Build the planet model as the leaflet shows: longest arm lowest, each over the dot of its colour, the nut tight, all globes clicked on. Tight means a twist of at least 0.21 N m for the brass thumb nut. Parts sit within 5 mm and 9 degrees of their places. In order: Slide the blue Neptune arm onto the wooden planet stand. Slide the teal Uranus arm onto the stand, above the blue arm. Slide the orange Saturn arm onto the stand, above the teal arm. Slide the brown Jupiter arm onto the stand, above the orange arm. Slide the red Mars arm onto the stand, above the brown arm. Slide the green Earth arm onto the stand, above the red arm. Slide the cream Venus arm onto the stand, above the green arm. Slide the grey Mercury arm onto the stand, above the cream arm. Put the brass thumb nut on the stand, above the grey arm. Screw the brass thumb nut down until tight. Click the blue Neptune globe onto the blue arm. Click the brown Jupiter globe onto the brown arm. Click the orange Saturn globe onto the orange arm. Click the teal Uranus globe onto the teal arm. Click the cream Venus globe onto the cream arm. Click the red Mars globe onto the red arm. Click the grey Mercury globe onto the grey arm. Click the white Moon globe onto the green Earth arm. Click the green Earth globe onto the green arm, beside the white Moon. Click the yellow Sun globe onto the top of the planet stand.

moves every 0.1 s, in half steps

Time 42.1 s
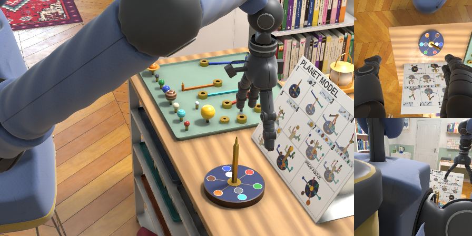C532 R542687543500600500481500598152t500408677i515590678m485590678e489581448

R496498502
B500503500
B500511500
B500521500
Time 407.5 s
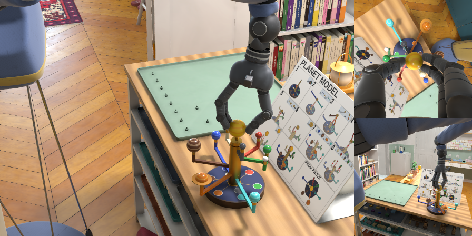C532 R536709573480597485407486534038t500471676i515531677m485531678e490579512

R496488502
hold
hold
Rt500507498i500495499m500495499
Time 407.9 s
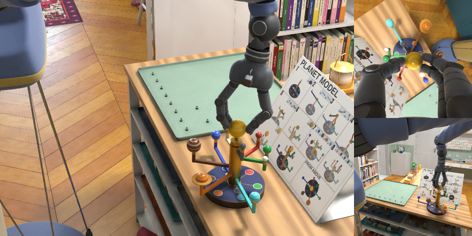C532 R536708573480597485407486534038t500470676i515530677m485530678e489578511

Rt500501500i500501500m500501500
Rt500499500i500502500m500502500
Rt500497500i500503500m500503500
Rt500496500i500504500m500504500
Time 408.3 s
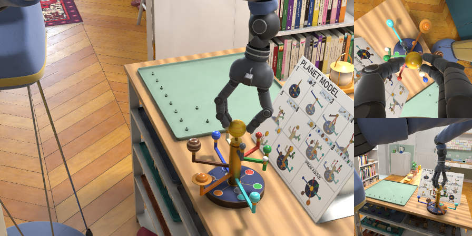C532 R536707574480597485407486534043t500468677i515532678m485533678e489578511

Rt500492500i500507500m500507500
Rt500493500
hold
hold
Rt500499500
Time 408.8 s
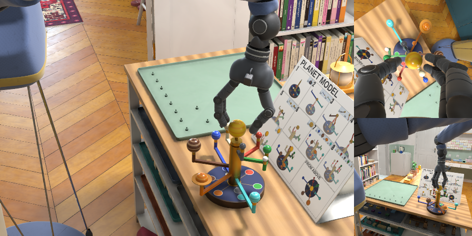C532 R536708573480597485407486534056t500460677i515539678m485539678e489578511

R496490502
R496478502
R498464501
R499450503e491474500
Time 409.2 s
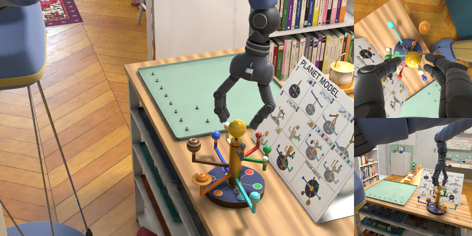C532 R536703573481597485407486534057t500460677i515539678m485539678e488577511

R492434506e485444510
R482422509e478436509
R471420514e475444503
R458428518e472440507
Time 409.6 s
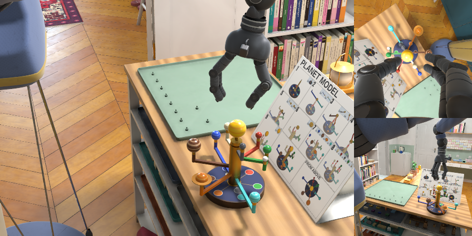C532 R532687575481597485407487534057t500460677i515539678m485539678e483564511

R452442519e476452505
R460462518e484474499
R473478513
R488490508
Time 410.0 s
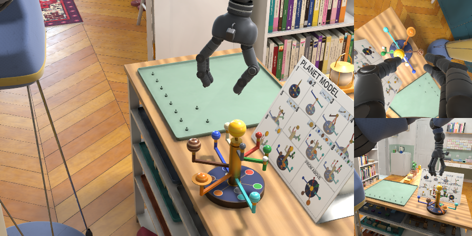C532 R525680578481597485407487534057t500460677i515539678m485539678e478556512

hold
R496498502
hold
hold
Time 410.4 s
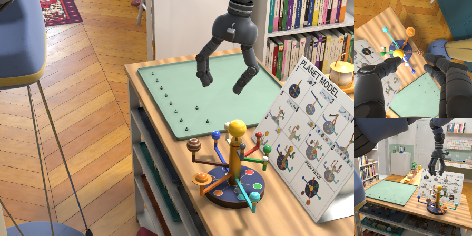C532 R525680578480597485407486534057t500460677i515539678m485539678e478556512

hold
hold
R497496504
hold
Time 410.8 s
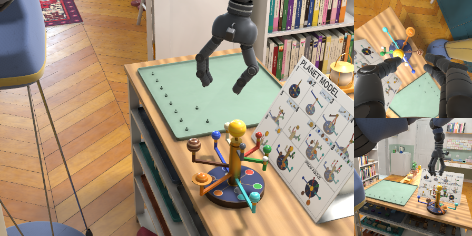C532 R525680578480597485407486534057t500460677i515539678m485539678e478556512

hold
R496498502
hold
hold
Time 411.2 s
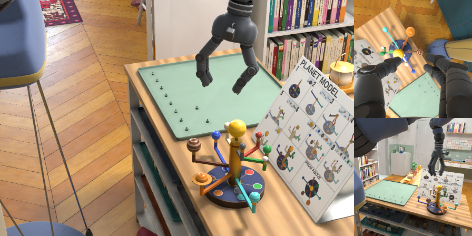C532 R524680578480597485407486534057t500460677i515539678m485539678e478556512

done
